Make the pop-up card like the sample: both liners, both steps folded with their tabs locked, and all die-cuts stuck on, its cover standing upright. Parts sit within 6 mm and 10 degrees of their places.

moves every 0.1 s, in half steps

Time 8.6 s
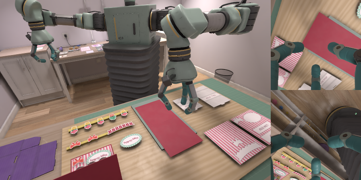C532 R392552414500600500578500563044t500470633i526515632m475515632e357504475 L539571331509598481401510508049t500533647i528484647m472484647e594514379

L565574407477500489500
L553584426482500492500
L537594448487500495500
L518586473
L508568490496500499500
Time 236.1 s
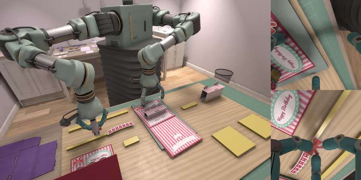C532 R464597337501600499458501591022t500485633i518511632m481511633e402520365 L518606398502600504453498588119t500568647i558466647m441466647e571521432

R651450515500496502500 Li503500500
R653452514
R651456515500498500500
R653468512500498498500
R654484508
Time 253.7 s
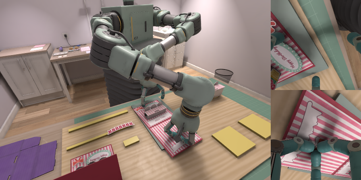C532 R541609335493599513454485587006t500488632i509506632m491506632e482524345 L518606398502600504453498588120t500568647i559466646m441466647e571522432

R497498507469500482500 Li503498501
R497498507469500482500
R497500505472500484500
R499502504481500490500e483494498 Li504498500
hold
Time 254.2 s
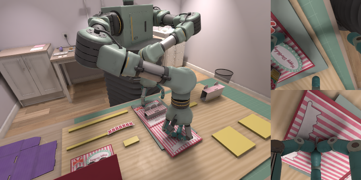C532 R541609335504600491453510588006t500489633i509505633m491505632e474522344 L518606398502600504453498588120t500568647i559466647m441466647e571522432

R500504502498500498500m499500500
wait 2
Li504498499
hold
Rm498501501
Rm498501502
Rt500496500i505503502m494503502
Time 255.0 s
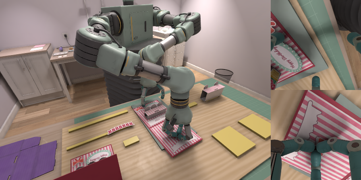C532 R541610335505599490454511588005t500489633i509505632m491505632e474522344 L518606398502600504453498588120t500568647i559466646m441466647e571522432

Rt500494500i508505502m492505502
R500502500i508506502m491505502 Li504499500
R500504498t500498499i508505502m492504502
R500504498i506504502m494503502
Ri505503502
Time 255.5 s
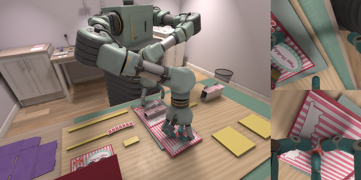C532 R541609334505599490453511588020t500483632i515510632m484509632e474522344 L518606398502600504453498588120t500568647i559466646m441466647e571522432

hold
Ri504501503m497501503
Ri503501503
Rm498501503
Ri502500503
Rm499500503
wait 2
R498502500t500496500i505502502m495503502 Li503499500
R498500500i506502502m494503502
R498498500
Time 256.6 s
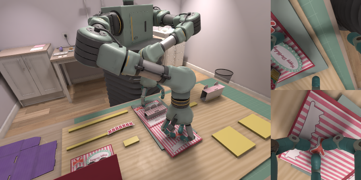C532 R542609334505599490453511588024t500480632i518510633m483510633e474522344 L518606398502600504453498588120t500568647i559466646m441466647e571522432

R496494501m495502501
R497482503i503502501m496502501
R497468503
R498458502i498500499m502499499
R500458502i497499498m503498498
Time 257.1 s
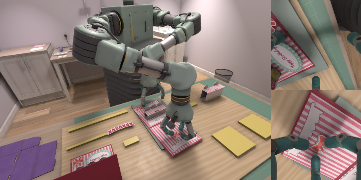C532 R541605334505599490454511588031t500479632i522512634m478512634e473519344 L518606398502600504453498588120t500568647i559466647m441466647e571522432

R500472502m504498498 Li503498500
R500484502i498499499m502499499
hold
hold
hold
R495478503500504500500t500492500i507504500m494504500
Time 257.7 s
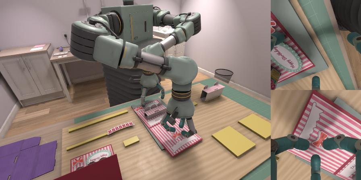C532 R541601334505599491453511588026t500479632i518511632m481510632e472517344 L518606398502600504453498588120t500568647i559466647m441466647e571522432

R483458506500510500500
R449444512502528500500
R412444518504546499500
R382446523508562500500m499501500
R372448525508568500500
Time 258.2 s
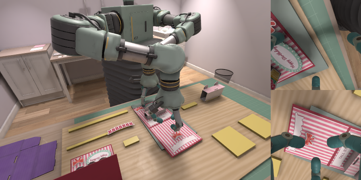C532 R528592337503600492476509597041t500471632i525515633m475514633e459512343 L518606398502600504453498588120t500568647i559466646m441466647e571522432

R367462526508572500500
R365480531508574500500
R364508533508574500500e378516530
R368530534508572500500
R376546532509568502500
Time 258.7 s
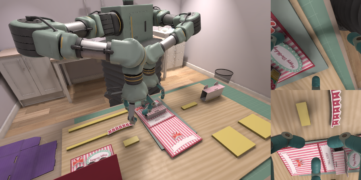C532 R499589344501600497531503595042t500471632i525515633m475515633e430514349 L518606398502600504453498588120t500568647i559466647m441466647e571521432

R388552532508562500500
R423554524504544501500
R458550514 Li504499500
R487534505500508502500
hold
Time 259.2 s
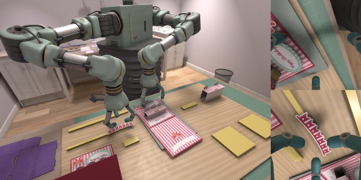C532 R483600348500600500558500582042t500471632i525515633m475515633e417519355 L518606398502600504453498588120t500568647i559466647m441466647e571521432

R500502502500500500500
Li503499500
R498498502
R500500502
R500520500
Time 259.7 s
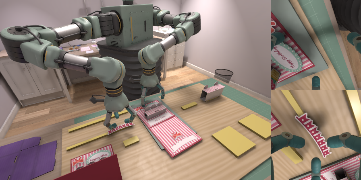C532 R483601348500600500558500581042t500471632i525515633m475515633e417519355 L518606398502600504453498588120t500568647i559466647m441466647e571521432

R500540502500498500500
R498546502
R498538502
R498522502
R500508502
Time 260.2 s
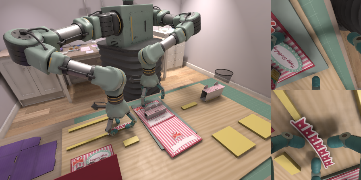C532 R483609348500600500557500582042t500471632i525515633m475515633e419521354 L518606398502600504453498588120t500568647i559466647m441466647e571521432

hold
hold
Rt500505500i496498500m503498500
Rt500513500i490494500m510494500
Ri490494500m510494500
Rt500500499i499499499m501499499
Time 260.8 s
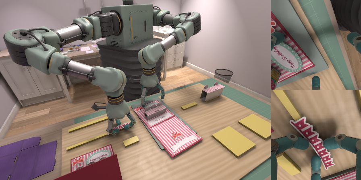C532 R483610348500600500557500582026t500480633i519511633m482511633e420521354 L518606398502600504453498588120t500568647i559466647m441466647e571521432

Rt500498499i499500499m500500499
hold
Rt500501499i498499499m502499499
Li502498500
Rt500501500
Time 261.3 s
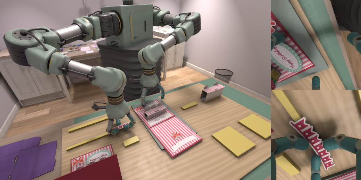C532 R483610348500600500557500582027t500478632i519511632m482510632e420521354 L518606398502600504453498588120t500568647i559466647m441466647e571521432

hold
Rm501500500
R500490502
R500478502
R502456502
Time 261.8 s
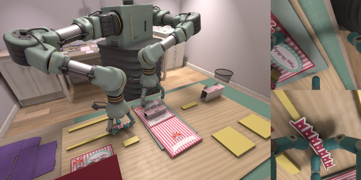C532 R483609348500600500557500582026t500478632i519511632m482510632e419521354 L518606398502600504453498588120t500568647i559466646m441466647e571521432

R512436497
R545420490 Li503499500
R581416479500498500500e564472467
R615422472500496500500e601466458
R629434464e621464456
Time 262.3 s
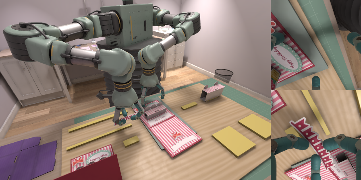C532 R495593345500600500556500583026t500478632i519511632m482510632e427516350 L518606398502600504453498588120t500568647i559466646m441466647e571521432

R637462462500496500500
R638488458
R636522457500496500500
R629548456
R624562457498496498500 Li502499500
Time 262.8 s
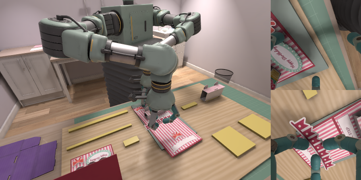C532 R525592335500600501554499584026t500478632i519511632m482510632e457515343 L518606398502600504453498588120t500568647i559466646m441466647e571521432

R614564460
R593552468
R568538476500498498500
R538520487 Li502499501
hold
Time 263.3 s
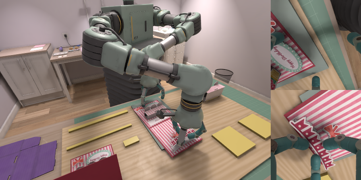C532 R544603327500600501553499585026t500478632i519511632m482510632e479522345 L518606398502600504453498588120t500568647i559466646m441466647e571521432

hold
hold
R497516503498500500500 Li502499500
R495532505
R495538505498502500500
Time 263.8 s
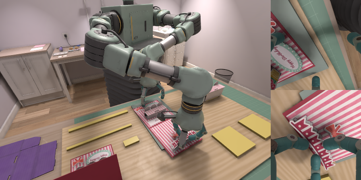C532 R544606327500600500553500585026t500478632i519511632m482510632e480524345 L518606398502600504453498588120t500568647i559466647m441466647e571521432

R497528503
R498514502
hold
Rt500501500
hold
hold
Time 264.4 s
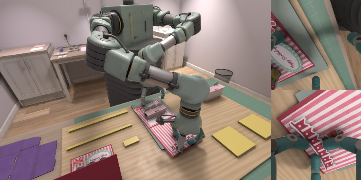C532 R544610328500600500553500585026t500479632i519511632m482510632e480526345 L518606398502600504453498588120t500568647i559466647m441466647e571521432

R500498500
R502496498498500498500t500498500i501500500m498501500
R502494498488500494500t500496500i503501500m496503500
R500492500479500488500t500495500i504502500m495503500
R498490502470500484500
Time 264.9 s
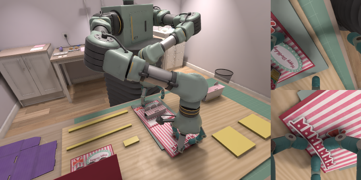C532 R544610327503600494553504584033t500475632i521512632m479512632e478526345 L518606398502600504453498588120t500568647i559466647m441466647e571521432

R497488507469500482500e466490493
R497490507476500487500i501501501
Ri501501501
Ri501501501 Li502500500
hold
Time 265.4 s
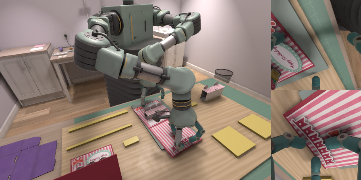C532 R544608327511597479554512583036t500473632i522513632m477513632e473524344 L518606398502600504453498588120t500568647i559466646m441466647e571521432

hold
R493502516502498502500t500509500i493496500m507496500
R488506527t500512500i490494500m510494500
R487506525t500511500i490494500m510494500
Rt500508500i497498501m506497500
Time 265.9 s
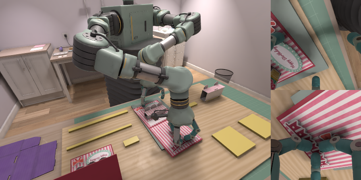C532 R543609330511597480553511584013t500485632i512506631m487508632e471524344 L518606398502600504453498588120t500568647i559466646m441466647e571521432

Rt500501500i497499501m504498500
Rt500502500m503498500
Rt500500499i499500500m502499499
R500500502i499500500m502499499
Rt500501500 Li501500501
R500500500502500502500t500501500
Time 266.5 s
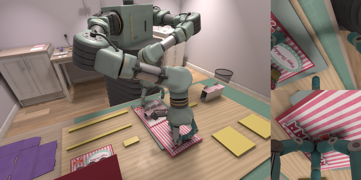C532 R543609331510598481553511584007t500488632i510505631m490505632e471524344 L518606398502600504453498588120t500568647i559466646m441466647e571521432

R500502498512500506500i499500500
R502502498522500514500
R502500498528500516500i499499500
R504498499531500518500
R502498500530500516500m501500500
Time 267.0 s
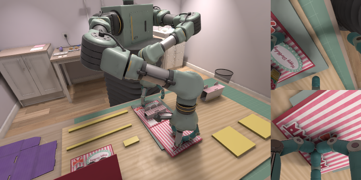C532 R543610330500600498553501585005t500488632i508505631m491505632e477525345 L518606398502600504453498588120t500568647i559466647m441466647e571521432

R502498500528500514500
R500500502521500510500
R500502502
hold
hold
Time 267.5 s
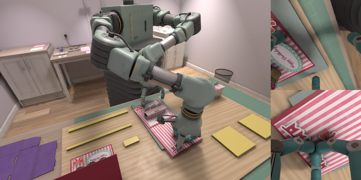C532 R543610330495599510553494585004t500489631i508505631m492505631e483526346 L518606398502600504453498588120t500568647i559466647m441466647e571521432

Rt500500501
Li501500500
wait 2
R497502505
R497502507t500497501i503502501m497501501
Rt500495501i505503501m494503501
R495502507t500494502i506503501
Rt500494502m494504502
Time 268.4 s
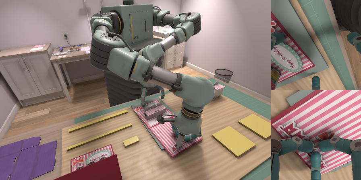C532 R543610331495599510553494585012t500486631i513507632m488507631e483526346 L518606398502600504453498588120t500568647i559466646m441466647e571521432

Rm495503502
Rt500495502i501501500m495503502
Rt500495503m496503503
Rm496503503
hold
Rt500497503
Rt500497503m497502503
hold
Rt500492503i503502500m493504503 Li500500501
R498502500t500491503
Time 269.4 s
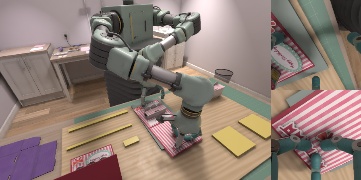C532 R542609331495599510553494585019t500482632i515509633m484509632e482525346 L518606398502600504453498588120t500568647i559466646m441466647e571521432

R498500500m492504503
R498498500t500494503
R498494500i501500500m495503502
R498482502
R498470502t500498501m498501501
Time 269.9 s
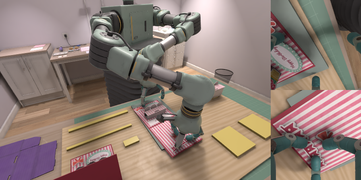C532 R542608331495599510553494585032t500475635i518510633m478513634e482525346 L518606398502600504453498588120t500568647i559466647m441466647e571521432

R498458502t500502499m502499499
R498458500t500504498m504498498
R498470502t500504498m504498498 Li501500501
Rm503498499
hold
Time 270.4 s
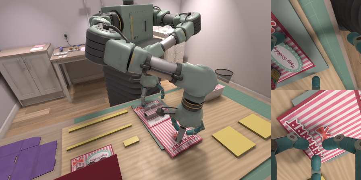C532 R542602331495599510553494585027t500478633i518510633m481511633e481521345 L518606398502600504453498588120t500568647i559466647m441466647e571521432

hold
R500496500502488500500t500496500i504503500m496502500
R499496496505474497500t500489500i510506500m491505500
R500494492509456496500i509505500m491505500
R502496489511442493500t500494500 Li501500500
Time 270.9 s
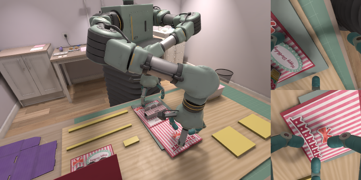C532 R542601330495599513537490592045t500469633i526515633m474515633e482521345 L518606398502600504453498588120t500568647i559466647m441466647e571521432

R503494487513434493500
R503494487515430493500
R503494487515428493500
R503494487515428493500
R501496487513430493500
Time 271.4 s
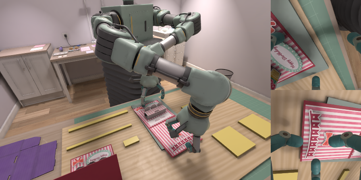C532 R543601327492598520484479596048t500468633i528516633m472516633e488521347 L518606398502600504453498588120t500568647i559466646m441466647e571521432

R502498489513434493500
R503504493509448496500
R501512496507464496500
hold
R498506500
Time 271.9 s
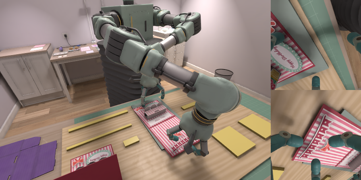C532 R543603325488597523455474586048t500468633i528516633m472516633e494523349 L518606398502600504453498588120t500568647i559466646m441466647e571521432

hold
hold
Li500500501
hold
hold
hold
R499496504
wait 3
R498512502500498500500
R497526505
